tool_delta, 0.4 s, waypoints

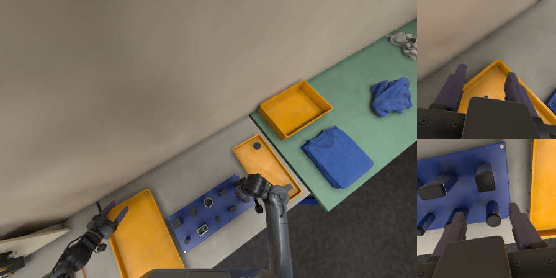R 165 819 53, -1 100 -1, 85 1 52, 64. L -406 800 -22, 25 62 75, 95 0 -31, 59. Base. Head 0 69. Camera 971, 0 93 36, 100 0 0

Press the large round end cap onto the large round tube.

R579625497499500500500 L500500500500500500500 B500500500
